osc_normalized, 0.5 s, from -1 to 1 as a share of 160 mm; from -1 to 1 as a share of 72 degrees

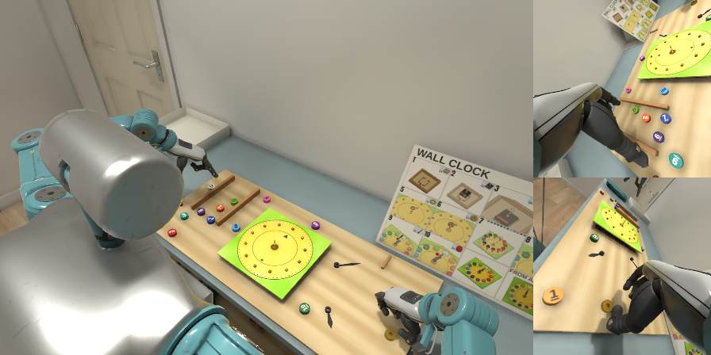R 452 -360 60, 0 0 -100, 42 91 0, 21, tips 16 22 106, 17 72 107, 6 44 74. L 470 287 151, 0 0 -100, -81 58 0, 71, tips 16 12 123, 15 -104 124, 6 -44 74. Base. Camera -8 -421 801, 58 52 -62, 64 -77 -4

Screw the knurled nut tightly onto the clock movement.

[0.016, -0.008, -0.263, 0.000, 0.000, 0.000, 0.55, 0.000, 0.000, 0.000, 0.000, 0.000, 0.000, 0.000, 0.000, 0.000, 0.000, 0.000, 0.000, 0.000, 0.000, 0.000, 0.07, -0.005, -0.122, 0.006, 0.000, 0.135, 0.015, 0.000, 0.000, 0.000, 0.000, 0.000, 0.000]
